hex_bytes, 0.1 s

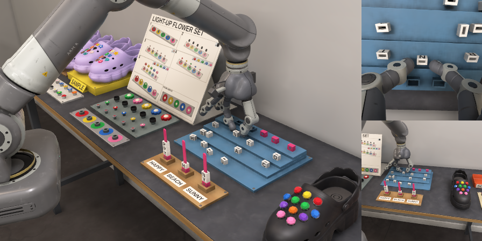R 120 621 1153, 0 100 0, -58 0 81, 24, tips 0 -25 176, 30 125 157, 0 23 179, -30 124 157. Base. Camera 666, -3 45 89, 100 7 0

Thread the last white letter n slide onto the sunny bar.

7FE7FF816800800800D79800800800800800800800800800800800800800800800
